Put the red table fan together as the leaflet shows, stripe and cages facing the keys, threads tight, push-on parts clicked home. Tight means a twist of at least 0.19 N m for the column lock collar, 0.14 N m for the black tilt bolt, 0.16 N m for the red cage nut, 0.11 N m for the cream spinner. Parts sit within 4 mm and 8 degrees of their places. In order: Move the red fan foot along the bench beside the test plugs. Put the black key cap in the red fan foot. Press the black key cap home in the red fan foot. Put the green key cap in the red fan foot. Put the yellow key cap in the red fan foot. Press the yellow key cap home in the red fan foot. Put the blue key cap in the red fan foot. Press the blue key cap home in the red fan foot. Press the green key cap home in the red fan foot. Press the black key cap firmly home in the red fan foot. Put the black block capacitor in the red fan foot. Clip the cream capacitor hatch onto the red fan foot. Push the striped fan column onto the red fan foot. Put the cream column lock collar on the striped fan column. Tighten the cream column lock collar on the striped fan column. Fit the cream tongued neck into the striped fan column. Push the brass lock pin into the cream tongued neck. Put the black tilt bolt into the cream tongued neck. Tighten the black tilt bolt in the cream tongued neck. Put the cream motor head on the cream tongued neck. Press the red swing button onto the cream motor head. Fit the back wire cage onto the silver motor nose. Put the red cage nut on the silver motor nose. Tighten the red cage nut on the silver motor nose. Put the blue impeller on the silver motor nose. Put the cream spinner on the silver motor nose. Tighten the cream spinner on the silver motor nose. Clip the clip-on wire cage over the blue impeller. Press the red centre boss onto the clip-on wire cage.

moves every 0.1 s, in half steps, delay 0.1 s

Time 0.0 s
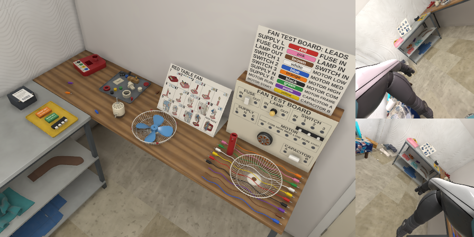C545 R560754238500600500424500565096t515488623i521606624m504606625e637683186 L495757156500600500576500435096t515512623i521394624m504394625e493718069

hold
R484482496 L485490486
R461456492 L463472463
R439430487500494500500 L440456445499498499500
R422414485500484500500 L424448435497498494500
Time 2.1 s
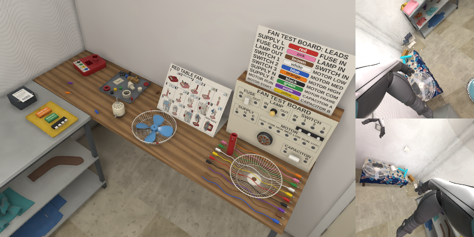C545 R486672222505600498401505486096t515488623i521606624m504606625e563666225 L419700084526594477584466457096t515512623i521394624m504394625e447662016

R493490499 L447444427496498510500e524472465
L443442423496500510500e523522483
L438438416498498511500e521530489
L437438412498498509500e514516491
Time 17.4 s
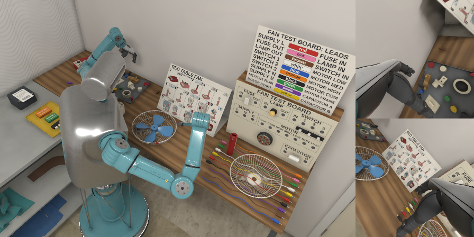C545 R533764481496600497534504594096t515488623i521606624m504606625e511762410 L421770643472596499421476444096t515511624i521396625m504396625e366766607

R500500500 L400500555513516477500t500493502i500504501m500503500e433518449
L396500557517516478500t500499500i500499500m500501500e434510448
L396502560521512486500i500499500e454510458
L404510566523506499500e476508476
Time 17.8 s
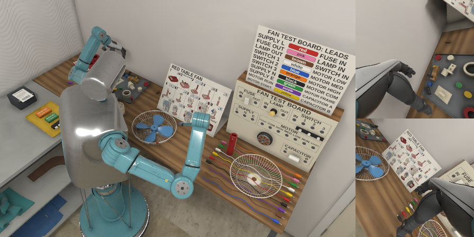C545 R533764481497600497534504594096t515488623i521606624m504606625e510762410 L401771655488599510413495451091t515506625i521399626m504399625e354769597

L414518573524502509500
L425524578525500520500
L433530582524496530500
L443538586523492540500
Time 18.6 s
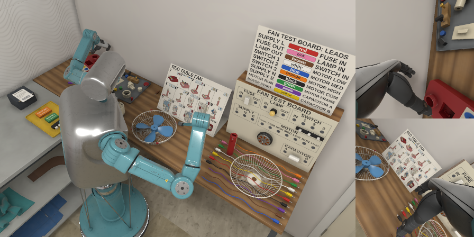C545 R533764481497600497534504594096t515488623i521606624m504606625e511762410 L371782690452579537420477445093t515507624i521399626m504399625e353764599

L485536546510494531500
L489536542508494527500
L489536539508496524500
L490534532505498515500
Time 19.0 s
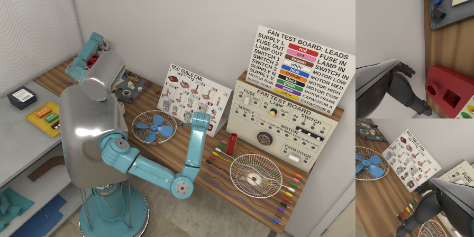C545 R533764481497600497534504594096t515488623i521606624m504606625e511762410 L366790700435565539429465439093t515507624i521399626m504399625e356761603

L492530523
L495520514501502501500
L499512507
L500506503
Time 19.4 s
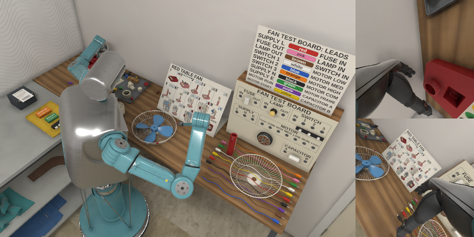C545 R533764481497600497534504594096t515488623i521606624m504606625e511762410 L364795704432561540431462439093t515507624i521399626m504399625e358760604

hold
hold
L493522507
L485542516
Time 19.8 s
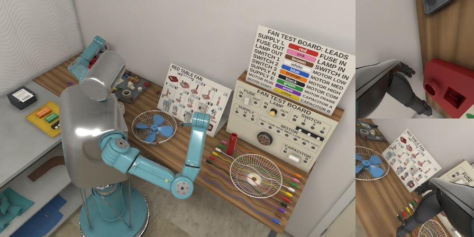C545 R533764481497600497534504594096t515488623i521606624m504606625e511762410 L364796704432561541430462439093t515507624i521399626m504399625e359761605

L484548518
L488542516
L488536513
L489532512
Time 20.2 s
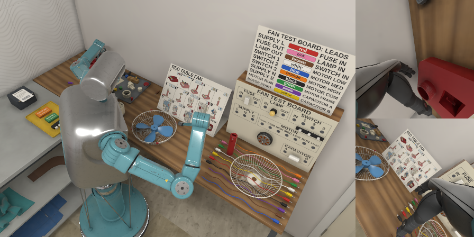C545 R533764481497600497534504594096t515488623i521606624m504606625e511762410 L360806708432561540431462439093t515507624i521399626m504399625e362761607

L489532512
L492528512
L496516507
L499506501
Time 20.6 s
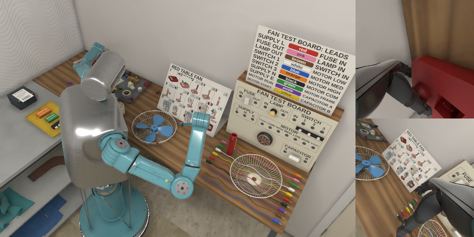C545 R533764481497600497534504594096t515488623i521606624m504606625e511762410 L358812711432561540431462439093t515508624i521399626m504399625e366761608

hold
hold
Lt500498501i500503500m500503500
Li500505500m500505500
Lm500505500
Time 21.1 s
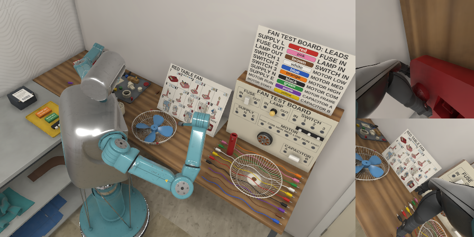C545 R533764481497600497534504594096t515488623i521606624m504606625e511762410 L358812710432561540430462439093t515509624i521401626m504401625e366761608

Lt500499500i500504499m500505500
Li500504500m500505500
Li500505500m500505500
Li500506500m500505500
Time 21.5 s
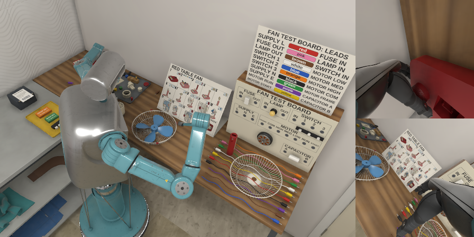C545 R533764481497600497534504594096t515488623i521606624m504606625e511762410 L358812710432561540430462439087t515509624i521407625m504408625e366761608

Lm500505500
Li500499500m500505500
Lm500505500
Lm500505500
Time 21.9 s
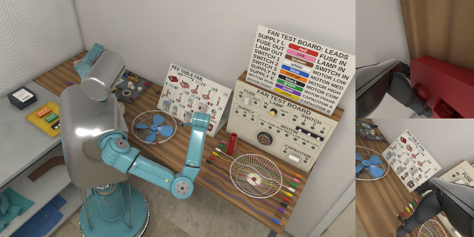C545 R533764481497600497534504594096t515488623i521606624m504606625e511762410 L358812711432561540430462439083t515509624i521408625m504414625e366761608

Lt500491502i500506501m500502500
Lt500478503i500514500m500505499
Lt501466502i500521499m500509498
Lt500466501i500522499m500512498
Lt499468500i500524498m500513498
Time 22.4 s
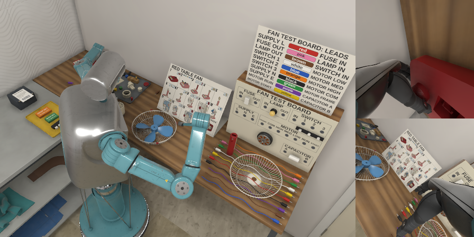C545 R533764481497600497534504594096t515488623i521606624m504606625e511762410 L358812710432561541430463439074t517502625i521410625m504414625e365762608

Lt498470500
hold
Lt497471500
L500500500
L499490499
L497480497
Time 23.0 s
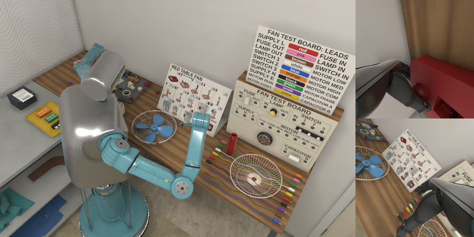C545 R533764481497600497534504594096t515488623i521606624m504606625e511762410 L358812710432561541430464439073t517501625i521410625m504415625e365762608

L497472497
L498468496t494472499m501514497
L501474496t491472499i500525498
L504478496
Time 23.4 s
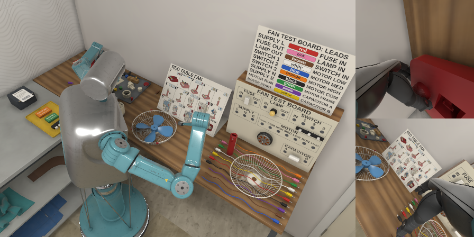C545 R533764482497600496534505594096t515488623i521606624m504606625e511762410 L357808710433561541430464439073t522500625i521409625m505414625e363761607

Lt488473499i500526498
L503488497495500506500
Lt486473499
L504490498495500506500
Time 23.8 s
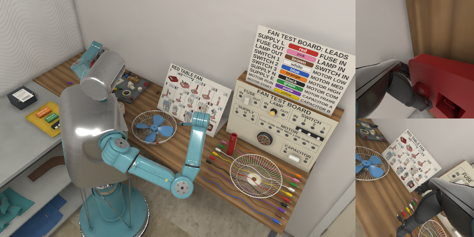C545 R533764482497600496534505594096t515488623i521606624m504606625e511762410 L357807710432561541430464439073t522500625i521409625m505414625e362761607

Lt485473499
hold
hold
Lt485472499
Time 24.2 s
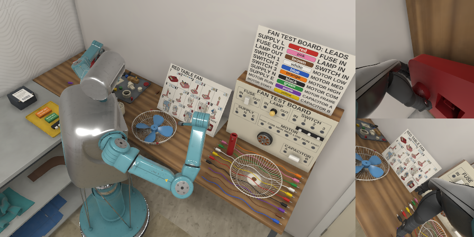C545 R533764482497600496534505594096t515488623i521606624m504606625e511762410 L357807710432561540430463439073t520500625i521409625m505414625e363760607

L503492494
L503490494
Lt486472499
hold
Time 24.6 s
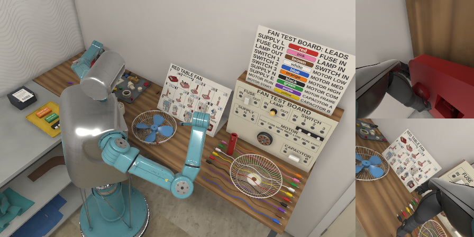C545 R533764482497600496534505594096t515488623i521606624m504606625e511762410 L357807710432561540430463439073t518500625i521409625m505414625e362761607

hold
L500472492
L494452486t486472499m501514498
L494442483496500507500
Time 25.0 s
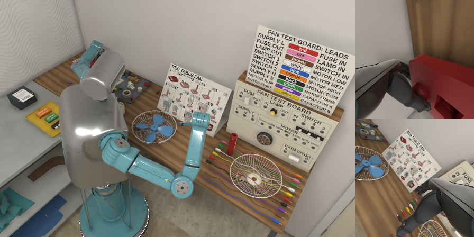C545 R533764482497600496534505594096t515488623i521606624m504606625e511762410 L357804709432561540430463439074t517500625i521409625m505414625e360760606

L494444483
L496444480
L500448476
L507454466497500506500
